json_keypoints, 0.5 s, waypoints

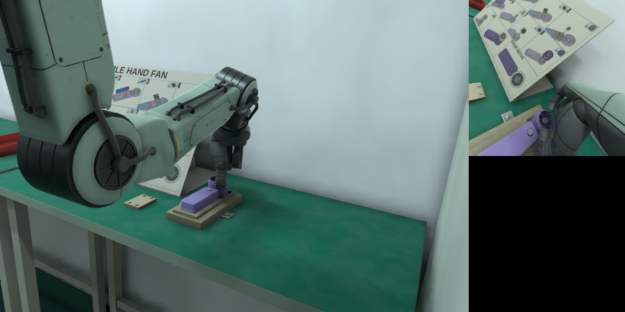R 570 122 51, 0 0 -100, 83 55 0, 23, tips 21 27 129, 23 85 131, 8 52 80, -13 49 72. Camera -90 -336 368, 80 51 -30, 55 -83 5
{"arm": {"points": [570.6, 121.9, 171.3, 552.3, 110.3, 51.4, 587.9, 133.9, 51.2], "thumb": [21.1, 26.7, 129.3], "index": [23.3, 85.2, 131.1], "middle": [8.3, 52.0, 79.8], "ring": [-13.3, 49.3, 71.6]}}

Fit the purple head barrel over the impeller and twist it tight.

{"arm": {"points": [568.8, 122.2, 170.0, 554.1, 122.1, 50.1, 582.4, 122.4, 49.9], "thumb": [24.8, 51.9, 119.7], "index": [27.3, 60.3, 119.5], "middle": [8.3, 53.4, 75.8], "ring": [-13.3, 50.6, 68.1]}}
